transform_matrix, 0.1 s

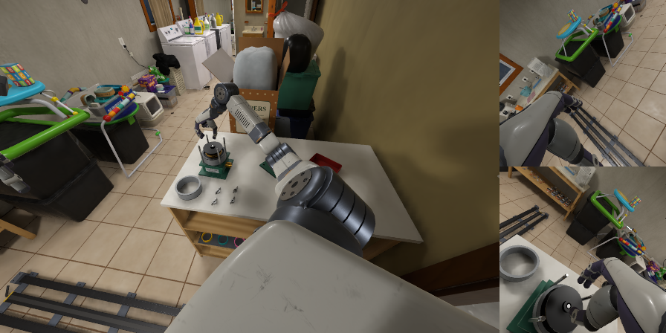R 581 -503 218, 1 -1 -100, 94 34 0, 42, tips 15 19 124, 24 75 125, 6 75 126, -10 40 67, -22 39 60. L 625 -6 405, 0 0 -100, -100 0 0, 96, tips 15 12 123, 21 -106 124, 4 -106 125, -13 -107 122, -28 -104 102. Base. Head -58 46. Camera 92 -69 661, 37 -59 -72, -85 -52 0
right matrix: -0.340 0.940 0.007 0.581 0.940 0.340 -0.014 -0.503 -0.016 0.002 -1.000 0.218; gripper: 0.042; thumb: 0.015 0.019 0.124; index: 0.024 0.075 0.125; middle: 0.006 0.075 0.126; ring: -0.010 0.040 0.067; little: -0.022 0.039 0.060
left matrix: 0.001 -1.000 0.000 0.625 -1.000 -0.001 0.000 -0.006 0.000 0.000 -1.000 0.405; gripper: 0.096; thumb: 0.015 0.012 0.123; index: 0.021 -0.106 0.124; middle: 0.004 -0.106 0.125; ring: -0.013 -0.107 0.122; little: -0.028 -0.104 0.102
base: 0.000 0.000 0.000
head: -1.020 0.798

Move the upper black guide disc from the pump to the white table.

right matrix: -0.329 0.944 0.002 0.579 0.944 0.329 -0.006 -0.517 -0.006 0.000 -1.000 0.217; thumb: 0.015 0.018 0.124; index: 0.023 0.075 0.125; ring: -0.010 0.040 0.066; little: -0.021 0.039 0.059
left matrix: 0.001 -1.000 -0.001 0.625 -1.000 -0.001 0.000 -0.005 0.000 0.001 -1.000 0.405
